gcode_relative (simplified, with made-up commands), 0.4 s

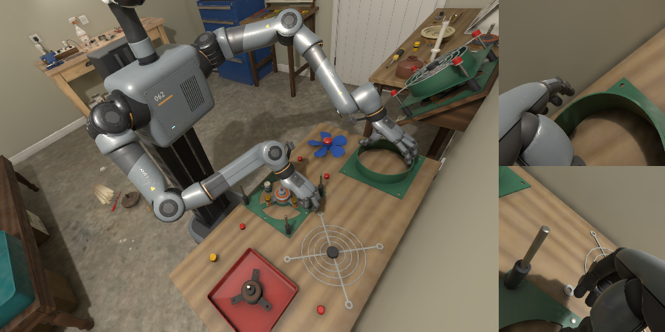R 560 16 51, 0 0 -100, 99 -14 0, 39, tips 22 18 124, 26 74 124, 6 74 124, -13 40 67. L 719 315 74, 0 -1 -100, -99 14 0, 96, tips 17 37 106, 32 -130 107, 6 -131 107, -20 -131 104. Base. Camera 772 -377 731, -51 47 -72, 80 57 -20

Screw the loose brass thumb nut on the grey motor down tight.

T1 G91 G1 X-12.4 Y-19.2 Z-0.8 A0.0 B0.0 C0.0 S31.4
T1 M100 (thumb) -2.3 1.0 -0.9
T2 G91 G1 X0.8 Y-1.3 Z-0.2
M100 (base) 0.2 0.0 -0.1
